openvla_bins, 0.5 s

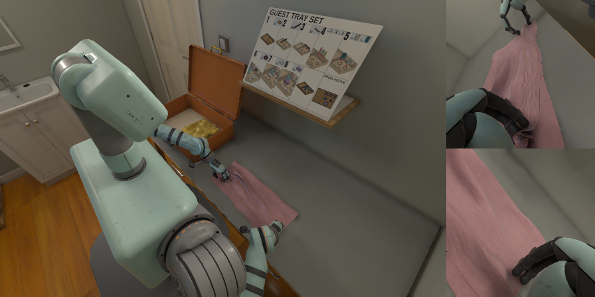R 195 336 802, 10 67 74, 71 -57 41, 33, tips 13 16 104, 18 62 106, 3 62 106. L -12 146 1004, 11 71 70, -88 -26 40, 32, tips 12 -17 104, 18 -62 105, 3 -62 105. Base. Camera 836, -7 -69 -72

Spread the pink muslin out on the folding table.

124 130 126 128 128 128 166 128 122 128 128 132 128 128 132 128 123 128 129 126 109 107 148 128 135 128 128 124 128 128 124 128 128 128 128
